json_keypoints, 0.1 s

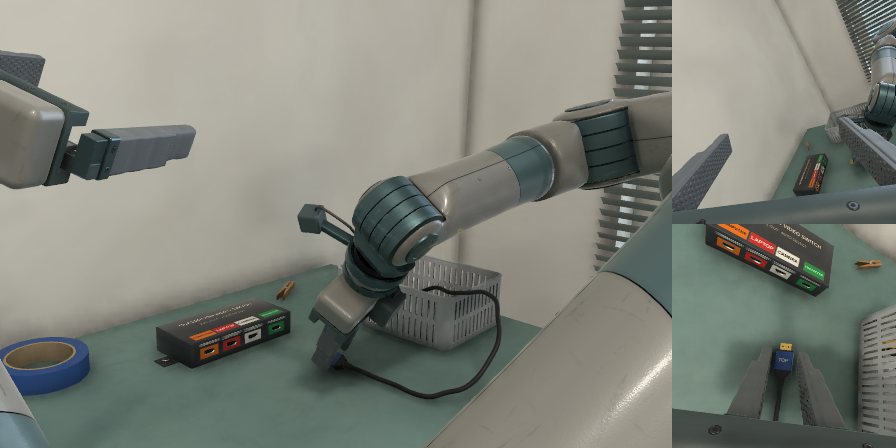R 629 156 29, 60 -16 -78, 22 -91 35, 30. L 519 467 350, 62 -78 -7, -75 -56 -35, 128. Camera -23 655 395, 77 -59 -24, -61 -80 2
{"right": {"points": [557.1, 174.6, 123.2, 623.5, 178.2, 20.2, 634.5, 133.0, 37.8]}, "left": {"points": [445.0, 561.4, 358.1, 463.6, 426.0, 323.4, 574.6, 508.7, 375.9]}}

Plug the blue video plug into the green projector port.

{"right": {"points": [557.3, 173.6, 120.1, 623.7, 177.5, 17.2, 634.8, 132.3, 34.7]}, "left": {"points": [444.8, 561.6, 358.0, 463.5, 426.2, 323.3, 574.4, 508.8, 376.0]}}
